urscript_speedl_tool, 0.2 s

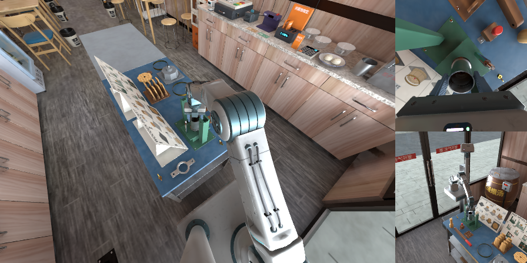R -15 633 468, -1 100 -1, 100 1 -3, 61. Base. Head 56 59. Camera 1533, 0 85 52, 100 0 0

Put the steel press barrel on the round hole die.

speedl(in_tool([0.000, 0.000, 0.000, 0.00, 0.00, 0.00]), a=5)
rq_move(94)
set_base([0.000, 0.000, 0.00])
set_head([0.00, 0.00])
